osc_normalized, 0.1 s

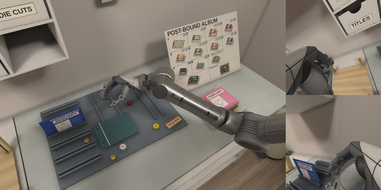R 680 -199 903, 26 73 -63, 96 -17 20, 24, tips 15 30 134, 25 70 136, 7 71 136, -11 72 132. L 673 251 1166, 0 0 -100, -100 0 0, 104, tips 9 10 133, 25 -112 135, 7 -113 135, -11 -113 131. Base. Camera 280 118 1473, 40 -54 -74, -81 -59 0

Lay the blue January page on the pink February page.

[0.075, 0.075, 0.005, 0.062, 0.022, -0.080, 0.53, 0.000, 0.000, 0.000, 0.000, 0.000, 0.000, 0.000, 0.000, 0.000, 0.000, 0.000, 0.000, 0.000, 0.003, -0.001, 0.000, 0.000, 0.000, -1.00, 0.000, 0.000, 0.000, 0.000, 0.000, 0.000, 0.000, 0.000, 0.000, 0.000, 0.000, 0.000, 0.000, 0.000, 0.000]
